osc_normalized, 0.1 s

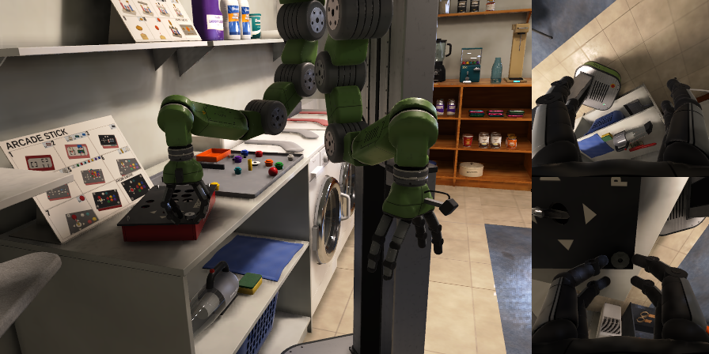R 474 79 72, -1 0 -100, -97 24 1, 32, tips 18 -24 147, 18 24 146, -18 23 146, -18 -24 147. L 86 440 75, 0 0 -100, 92 39 0, 126, tips 18 74 147, 18 -74 147, -18 -74 147, -18 74 147. Base. Camera 498 1123 477, -20 -93 -29, -97 23 -5

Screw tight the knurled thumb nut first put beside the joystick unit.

[-0.023, -0.004, 0.001, 0.004, -0.003, 0.343, 0.49, 0.000, 0.000, 0.000, 0.000, 0.000, 0.000, 0.000, 0.000, 0.000, 0.000, 0.000, 0.000, 0.000, 0.000, 0.000, 0.000, 0.000, 0.000, -1.00, 0.000, 0.000, 0.000, 0.000, 0.000, 0.000, 0.000, 0.000, 0.000, 0.000, 0.000, 0.000, 0.000, 0.000, 0.000]
